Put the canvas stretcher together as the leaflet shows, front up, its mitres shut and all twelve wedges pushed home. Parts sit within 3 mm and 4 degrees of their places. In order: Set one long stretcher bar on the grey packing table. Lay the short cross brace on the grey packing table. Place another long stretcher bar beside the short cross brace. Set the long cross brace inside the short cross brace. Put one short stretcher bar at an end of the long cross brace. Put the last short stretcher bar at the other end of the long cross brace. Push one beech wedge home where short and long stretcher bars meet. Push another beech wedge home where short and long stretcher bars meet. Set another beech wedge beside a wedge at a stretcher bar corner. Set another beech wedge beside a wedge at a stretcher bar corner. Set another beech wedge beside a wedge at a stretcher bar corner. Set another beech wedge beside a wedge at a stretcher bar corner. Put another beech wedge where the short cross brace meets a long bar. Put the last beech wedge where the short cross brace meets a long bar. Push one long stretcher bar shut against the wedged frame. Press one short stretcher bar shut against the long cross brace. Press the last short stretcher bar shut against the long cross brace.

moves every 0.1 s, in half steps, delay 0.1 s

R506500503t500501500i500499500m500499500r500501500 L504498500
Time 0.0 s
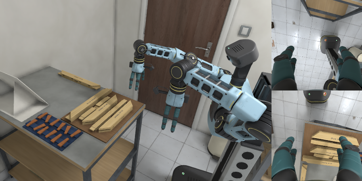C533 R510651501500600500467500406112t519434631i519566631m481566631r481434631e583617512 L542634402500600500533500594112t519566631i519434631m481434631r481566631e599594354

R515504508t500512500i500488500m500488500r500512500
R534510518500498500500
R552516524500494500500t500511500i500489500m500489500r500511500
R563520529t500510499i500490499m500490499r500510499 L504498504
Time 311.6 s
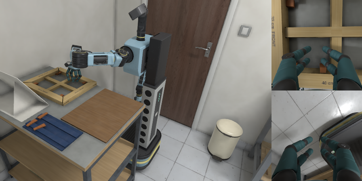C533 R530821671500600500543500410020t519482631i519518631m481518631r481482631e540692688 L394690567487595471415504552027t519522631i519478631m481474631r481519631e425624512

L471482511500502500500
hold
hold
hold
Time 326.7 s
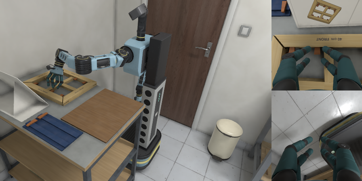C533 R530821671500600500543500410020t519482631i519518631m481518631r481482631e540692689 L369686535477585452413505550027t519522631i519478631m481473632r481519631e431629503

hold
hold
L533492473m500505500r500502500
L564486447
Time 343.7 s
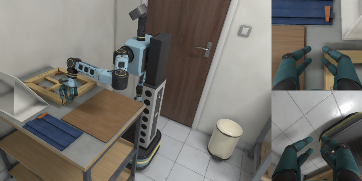C533 R530821671500600500543500410020t519482631i519518631m481518631r481482631e540692689 L402684491480593469414499551027t519522631i519478631m481478631r481522631e484637481

L413506396502500496500e439496501
L408508401502500498500e423496506
L404508405502500498500e412498511
L401508409502502498500
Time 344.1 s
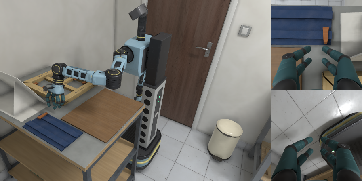C533 R530821671500600500543500410020t519482631i519518631m481518631r481482631e540692688 L387685474483595472414500551027t519522631i519478631m481478631r481522631e472637482

L403510413
L408512420500500500500
L436510445
L465504470498500502500
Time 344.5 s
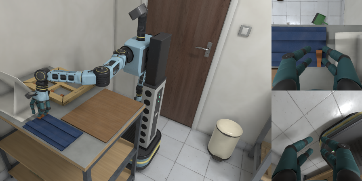C533 R530821671500600500543500410020t519482631i519518631m481518631r481482631e540692688 L373688460485595474414501551027t519522631i519478631m481478631r481522631e457635486

hold
hold
hold
hold
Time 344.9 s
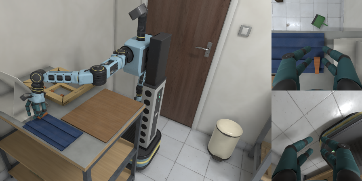C533 R530821671500600500543500410020t519482631i519518631m481518631r481482631e540692688 L371688459484595473414500551027t519522631i519478631m481478631r481522631e455635486

hold
L502498502
L502498502
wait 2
L502514502502500500500
L502530502
L502536502
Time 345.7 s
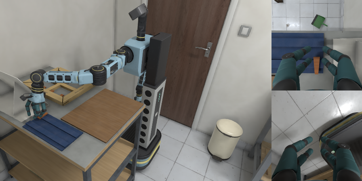C533 R530821671500600500543500410020t519482631i519518631m481518631r481482631e540692688 L371689459484595474414500551027t519522631i519478631m481478631r481522631e455635486

L502530500
hold
hold
hold
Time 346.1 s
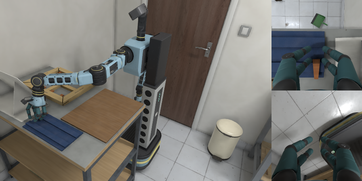C533 R530821671500600500543500410020t519482631i519518631m481518631r481482631e540692688 L371694459484595474414500551027t519522631i519478631m481478631r481522631e455635487

L502500500
hold
hold
Lm500511499r500488499
hold
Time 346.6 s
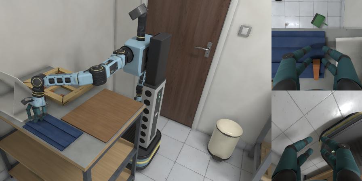C533 R530821671500600500543500410020t519482631i519518631m481518631r481482631e540692688 L371694459484595474414500551027t519522631i519478631m481478631r481522631e455635487

Lm500512499r500488499
Lm500512498r500487498
Lm500513497r500486496
hold
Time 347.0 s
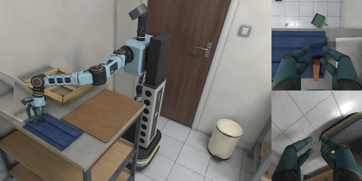C533 R530821671500600500543500410020t519482631i519518631m481518631r481482631e540692688 L371694459484595474414500551027t519522631i519478631m481483633r481516633e455635487

Lm500513496
hold
hold
L504482502
L507468507
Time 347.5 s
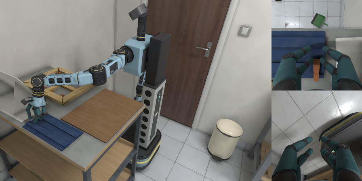C533 R530821671500600500543500410020t519482631i519518631m481518631r481482631e540692688 L371694459484595474414500551027t519522631i519478631m481483633r481516633e455635487

L531462534e540502486
L557464567500502500500e567506477
L579470591e583508475
L589474604500502500500e581508479
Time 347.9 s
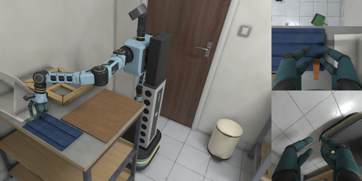C533 R530821671500600500543500410020t519482631i519518631m481518631r481482631e540692689 L376689465484595474414500552027t519522631i519478631m481483633r481516633e463636484

L589478610500502500500e574504484
L586482614e566506489
L582484618500504498500
L575484621
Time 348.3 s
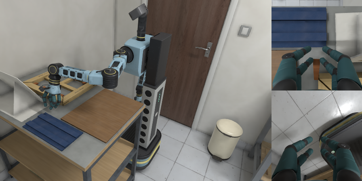C533 R530821671500600500543500410020t519482631i519518631m481518631r481482631e540692689 L389685483482595473415499553027t519522631i519478631m481483633r481516633e475637481

L567488626500504498500
L558490629e496502500
L546494634502504498500e467500504
L529496638e441500508
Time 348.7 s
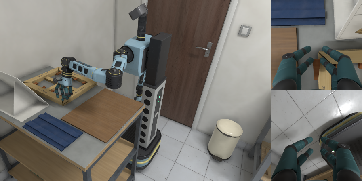C533 R530821671500600500543500410020t519482631i519518631m481518631r481482631e540692688 L400683503481594472416499554027t519522631i519478631m481483633r481516633e475636481

L511498640500504498500e410494516
L495500640e386494528
L479502639500504500500
L463504635
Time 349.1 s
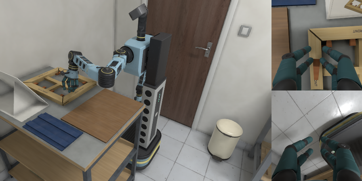C533 R530821671500600500543500410020t519482631i519518631m481518631r481482631e540692689 L401683523481594473417500556027t519522631i519478631m481483633r481516633e464636483

L450506629500504500500
L440506626
L430506621502504502500
L425506619502504502500
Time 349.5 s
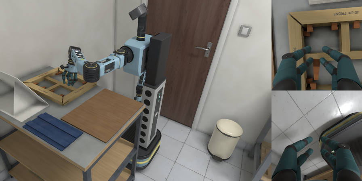C533 R530821671500600500543500410020t519482631i519518631m481518631r481482631e540692688 L392684547481594472418501557027t519522631i519478631m481483633r481516633e437634497

L419508614
L415510611500504502500e420496610
L416516606e430496609
L421524596
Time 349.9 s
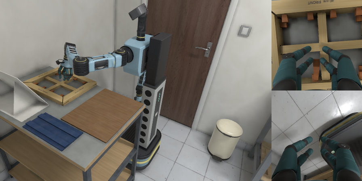C533 R530821671500600500543500410020t519482631i519518631m481518631r481482631e540692689 L378686565481594472419501558027t519522631i519478631m481483633r481516633e422634515

L444532566
L470538535502502504500
L491528511
L498516500
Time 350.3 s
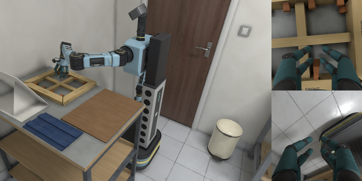C533 R530821671500600500543500410020t519482631i519518631m481518631r481482631e540692689 L369691576480594472419501559027t519522631i519478631m481483633r481516633e418635524

hold
hold
hold
hold
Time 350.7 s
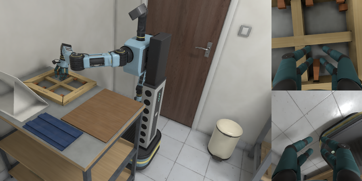C533 R530821671500600500543500410020t519482631i519518631m481518631r481482631e540692689 L369692576479594473420499559027t519522631i519478631m481483633r481516633e418635524

hold
hold
L502498498
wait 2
L502498496
L502500496500498498500
L506500501
L509500507
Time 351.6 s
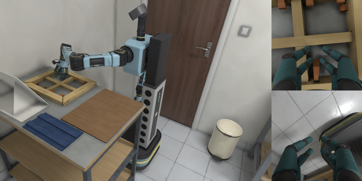C533 R530821671500600500543500410020t519482631i519518631m481518631r481482631e540692689 L369692575480594472419500559027t519522631i519478631m481483633r481516633e418635524

L511498513500498500500
L510498515
L509498511
hold
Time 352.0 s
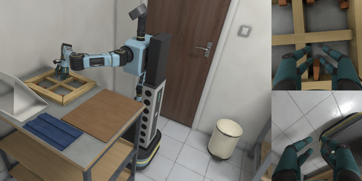C533 R530821671500600500543500410020t519482631i519518631m481518631r481482631e540692689 L371692577480594472419500558027t519522631i519478631m481483633r481516633e418635525

hold
hold
L507498507
L510500515
L514500522
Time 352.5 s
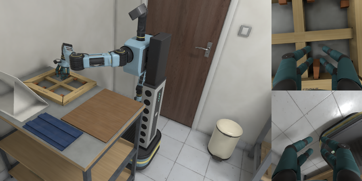C533 R530821671500600500543500410020t519482631i519518631m481518631r481482631e540692689 L371692578480594472419500558027t519522631i519478631m481483633r481516633e417635526

L516500522
L512498515
hold
hold
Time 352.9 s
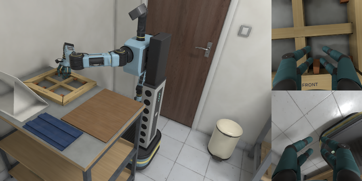C533 R530821671500600500543500410020t519482631i519518631m481518631r481482631e540692689 L373692581480594472419500558027t519522631i519478631m481483633r481516633e417635527

hold
hold
Lm500497500r500512500
Lm500496500r500511500
Lm500495500r500510499
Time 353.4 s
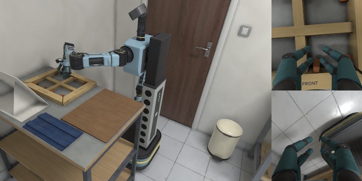C533 R530821671500600500543500410020t519482631i519518631m481518631r481482631e540692689 L373692581480594472419500558027t519522631i519478631m481483633r481517633e417635528

Lr500509499
Lm500500499r500503499
Lr500501499
Lr500498499
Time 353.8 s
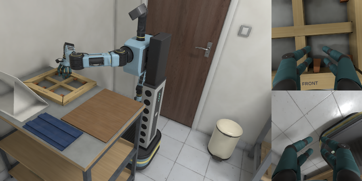C533 R530821671500600500543500410020t519482631i519518631m481518631r481482631e540692689 L373692581480594472419500558027t519522631i519478631m481480632r481528632e417635528

Lm500501499
Lm500500499
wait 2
L497500492
L490502485
L484502482502498502500
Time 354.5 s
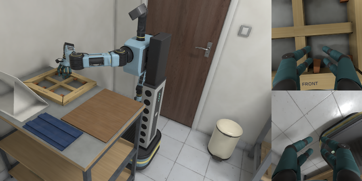C533 R530821671500600500543500410020t519482631i519518631m481518631r481482631e540692689 L372693580480594472419500558027t519522631i519478631m481480631r481527631e417635527

L477502485506494503500
L476500497508492503500
L477500508508490503500
L480498514506492503500
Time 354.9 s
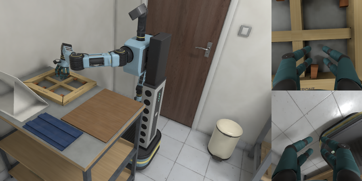C533 R530821671500600500543500410020t519482631i519518631m481518631r481482631e540692689 L368693579480595475416497555027t519522631i519478631m481480631r481527631e417636527

L488498517504494502500
L499498512504496502500
L509498507
L516498504
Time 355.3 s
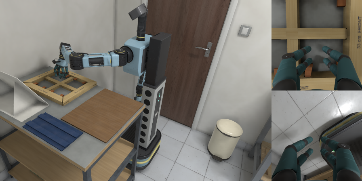C533 R530821671500600500543500410020t519482631i519518631m481518631r481482631e540692689 L367693582480595476415495552027t519522631i519478631m481480631r481527631e416636528

L518496504
L515496506
L511498507
L507498507
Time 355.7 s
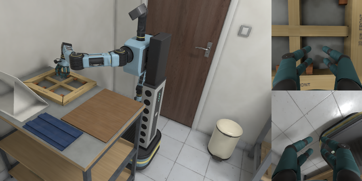C533 R530821671500600500543500410020t519482631i519518631m481518631r481482631e540692689 L369693583480595476415495552027t519522631i519478631m481480631r481527631e416636528

hold
L500498498
L499496492
L501482488
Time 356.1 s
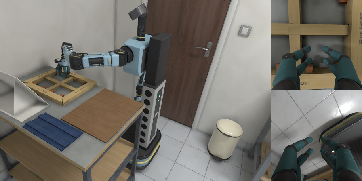C533 R530821671500600500543500410020t519482631i519518631m481518631r481482631e540692689 L369693583480595476415495552027t519522631i519478631m481480631r481527631e416636528

L508468485
L520464478
L529470473
L525482477
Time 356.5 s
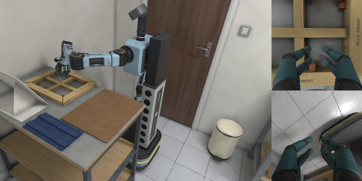C533 R530821671500600500543500410020t519482631i519518631m481518631r481482631e540692689 L372688580479595476415495552027t519522631i519478631m481480631r481527631e418634524

hold
hold
hold
hold
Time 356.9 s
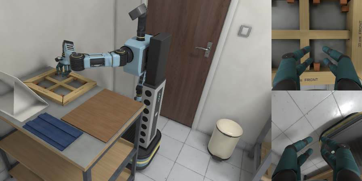C533 R530821671500600500543500410020t519482631i519518631m481518631r481482631e540692689 L373687578480595476415495552027t519522631i519478631m481480631r481527631e419634522

L530486523507500493500t500512500i500488500m500486500r500507500
L555478546513500487500t500519500i500481500m500479500r500514500
L575478567518500484500
L582486575520500482500e494494517
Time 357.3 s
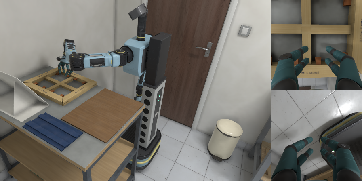C533 R530821671500600500543500410020t519482631i519518631m481518631r481482631e540692689 L380685584484597482415496552057t519537631i519464631m481465631r481536631e418634524

L584498578522500480500
L584508576522500478500
L581522571522500478500
L572532562520500482500
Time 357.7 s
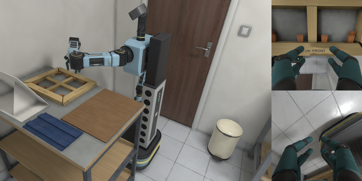C533 R530821671500600500543500410020t519482631i519518631m481518631r481482631e540692688 L393686597495600493414499552065t519540631i519460631m481460631r481540631e417634527

L550528544513500487500
L528518523
L511506507504500496500
hold
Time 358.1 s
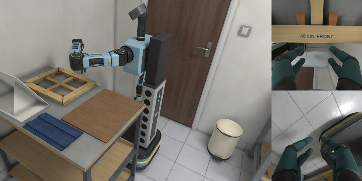C533 R530821671500600500543500410020t519482631i519518631m481518631r481482631e540692688 L399689602500600499414501552065t519540631i519460631m481460631r481540631e416636528

hold
hold
L502516498
L502530498
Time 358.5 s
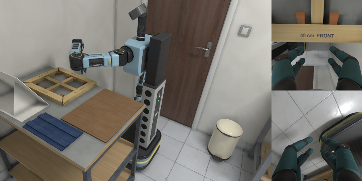C533 R530821671500600500543500410020t519482631i519518631m481518631r481482631e540692688 L399690602500600500414501552065t519540631i519460631m481460631r481540631e416637528

L501532494
L497522490502502502500
L493512487502500502500
L494504485
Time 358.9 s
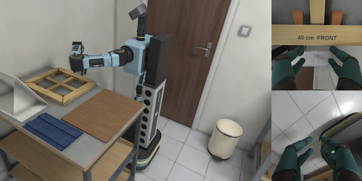C533 R530821671500600500543500410020t519482631i519518631m481518631r481482631e540692688 L399694601500600500415500552065t519540631i519460631m481460631r481540631e417638527

L493500487
L493500487500498500500
L495500489
hold
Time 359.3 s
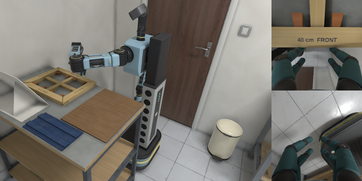C533 R530821671500600500543500410020t519482631i519518631m481518631r481482631e540692688 L398694600500600500414500551065t518540631i519460631m481460631r481540631e418638525

hold
hold
hold
hold
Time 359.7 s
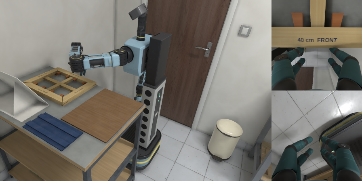C533 R530821671500600500543500410020t519482631i519518631m481518631r481482631e540692688 L397694599500600500414500551065t518540631i519460631m481460631r481540631e418638525

L498500496
L497500494
hold
hold
hold
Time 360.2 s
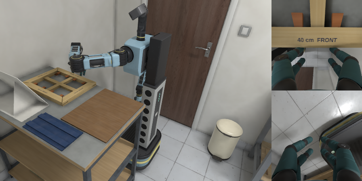C533 R530821671500600500543500410020t519482631i519518631m481518631r481482631e540692688 L397695599500600500414500551065t518540631i519459631m481460631r481540631e418638525

L500498496
hold
hold
L504500502
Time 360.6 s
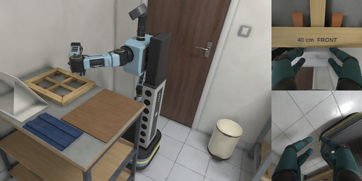C533 R530821671500600500543500410020t519482631i519518631m481518631r481482631e540692688 L397694599500600500414500551065t518540631i519459631m481460631r481540631e418638525

L505496507
L507476507
L506454499500496500500
L518448464498476502500
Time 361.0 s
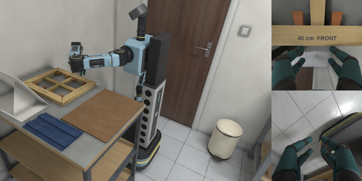C533 R530821671500600500543500410020t519482631i519518631m481518631r481482631e540692688 L398692599500600500414500551065t519540631i519459631m481460631r481540631e417637525

L529454423496452502500
L540466392494434501500
L546478376492424501500
L546488372490420499500
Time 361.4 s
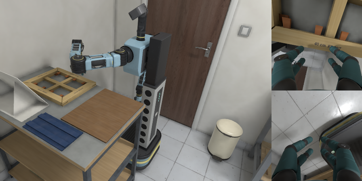C533 R530821671500600500543500410020t519482631i519518631m481518631r481482631e540692688 L403685585499600498402499522065t519540631i519459631m481460631r481540631e424635513

L548492370490418499500
L548496370490416497500
L548498370490416497500
L546500370490418495500
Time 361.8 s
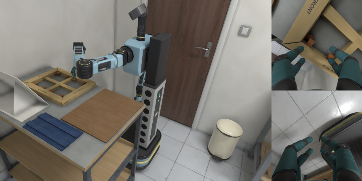C533 R530821671500600500543500410020t519482631i519518631m481518631r481482631e540692688 L410684564501600494403499476065t519540631i519459631m481460631r481540631e438634497

L548500370490418495500e611496426
L547502368491418493500e622500433
L548506370491418493500e625504445
L546518376493422491500
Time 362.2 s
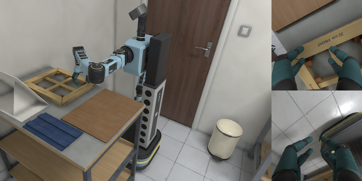C533 R530821671500600500543500410020t519482631i519518631m481518631r481482631e540692689 L418685543507599491424500435065t519540631i519459631m481460631r481540631e458634485

L542528388493428493500
L531524421494450495500
L519514458496472498500
L508504485
